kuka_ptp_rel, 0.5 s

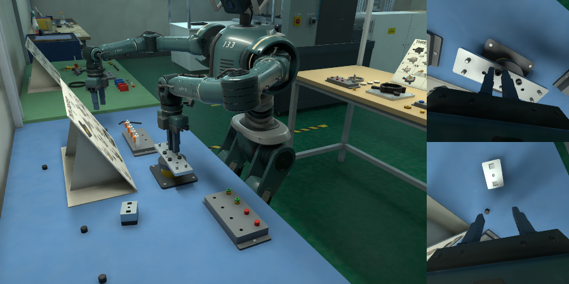R joints 87 54 -89 83 -91 88 -121, 523 -338 107, 1 1 -100, -50 -87 -1, 58. L joints 91 45 -100 124 85 -82 -86, 359 147 84, 0 0 -100, -26 97 0, 17. Torso joints 421. Base. Camera 660 1094 556, -38 -82 -42, -91 42 1

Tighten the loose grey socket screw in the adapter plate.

R: PTP_REL {A1 0.04, A2 -0.03, A3 0.01, A4 -0.03, A5 0.02, A6 0.05, A7 0.00}
L: PTP_REL {A1 -1.18, A2 0.23, A3 1.46, A4 0.03, A5 -0.49, A6 -0.91, A7 57.58}
